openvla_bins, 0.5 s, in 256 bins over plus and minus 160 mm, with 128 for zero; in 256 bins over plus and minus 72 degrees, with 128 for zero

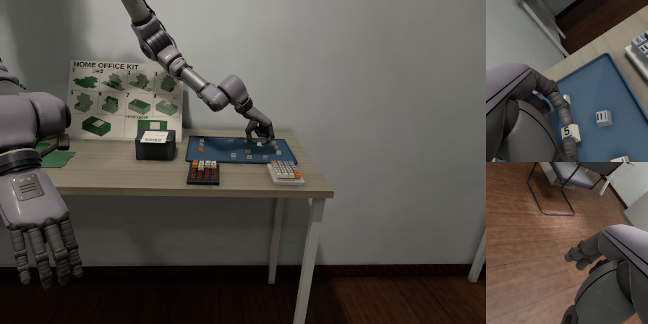R -296 146 568, -6 92 38, 70 31 -64, 96, tips 15 -12 123, 26 105 124, 5 106 125, -16 106 122, -40 102 103. L 57 -62 1272, -6 92 38, -97 5 -26, 4, tips 15 -32 109, 22 -58 110, 5 -43 70, -11 -40 63, -27 -38 57. Base. Camera 460, 6 -92 -38

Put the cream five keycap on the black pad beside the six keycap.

128 128 128 128 128 128 255 128 128 128 128 128 128 128 128 128 128 128 128 128 128 128 75 147 67 124 188 153 1 128 128 128 128 128 128 128 128 128 128 128 128 128 128 128 128 128 128
